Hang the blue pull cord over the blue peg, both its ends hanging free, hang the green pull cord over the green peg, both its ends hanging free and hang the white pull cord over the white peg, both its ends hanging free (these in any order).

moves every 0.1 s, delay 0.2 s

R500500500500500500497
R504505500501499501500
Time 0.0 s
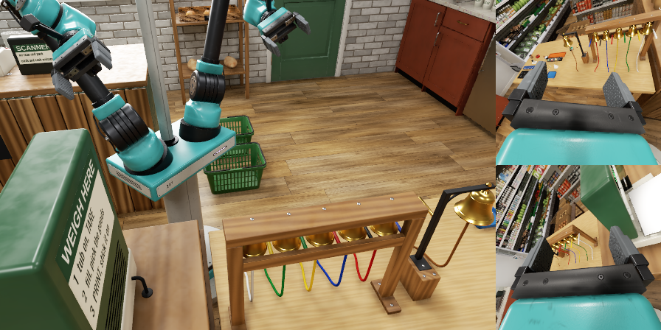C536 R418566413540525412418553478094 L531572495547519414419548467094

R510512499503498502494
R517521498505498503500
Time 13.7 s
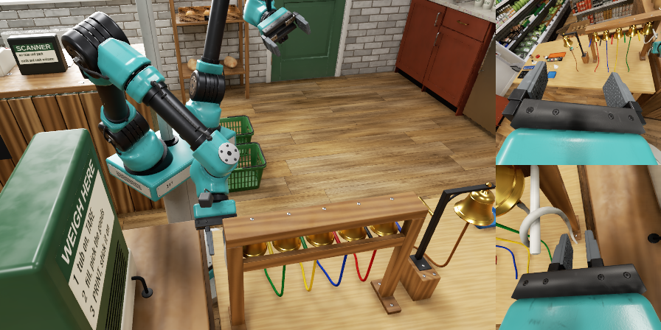C536 R482655374513560421401500484023 L531572495547519414419548467094

hold
R498500509500500500503
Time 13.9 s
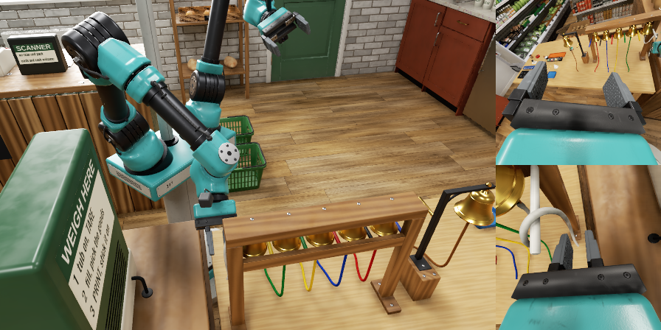C536 R482655374513560421401500484023 L531572495547519414419548467094

R498501518501500500506
R501503524501499500500
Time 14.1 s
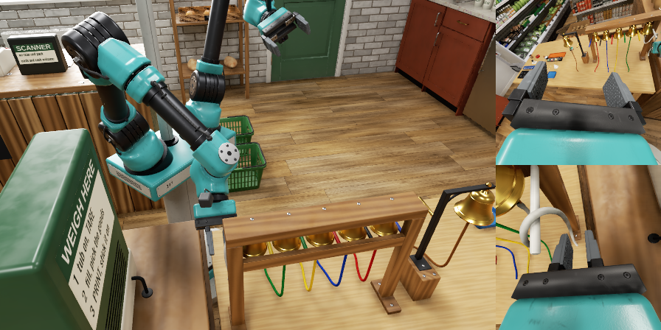C536 R482655374513560421401500484023 L531572495547519414419548467094

R505508527501499501500
R517516522501499501500
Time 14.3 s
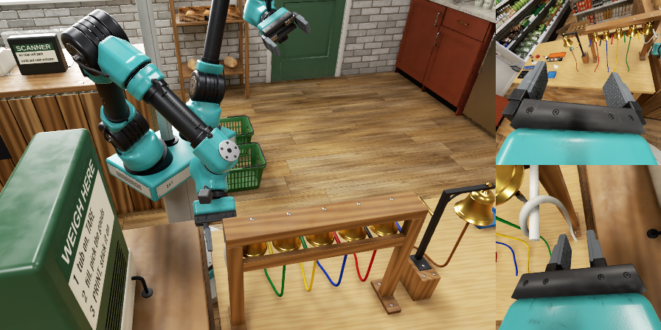C536 R482655378513560421401500484029 L531572495547519414419548467094

R529524512502499501500
R536528508
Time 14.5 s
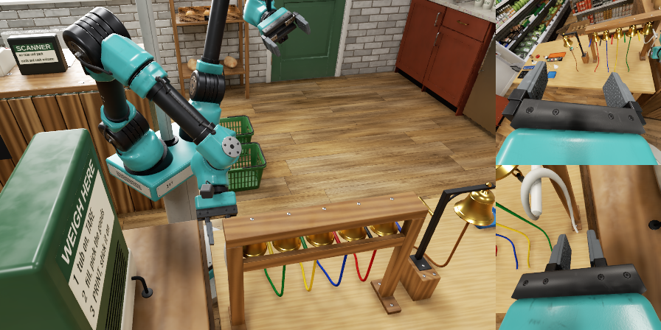C536 R483656384513561422401500483029 L531572495547519414419548467094

R538529508
R538529508
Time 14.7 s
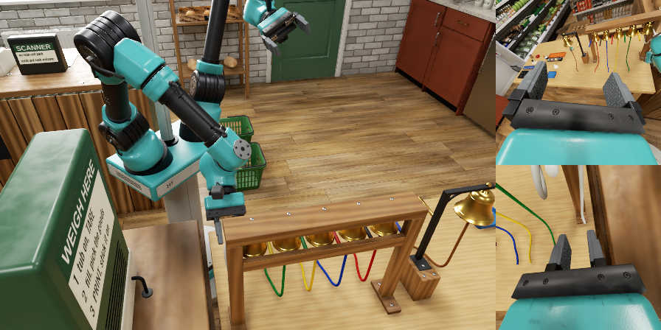C536 R489662387513562423402499482029 L531572495547520414419548467094

R537528505
R534528496
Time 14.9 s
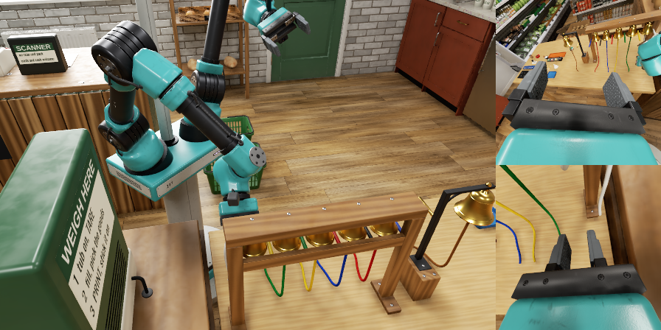C536 R497668389513562423402499482029 L531572495547520414419548467094

R527526486500501499500
R518522477
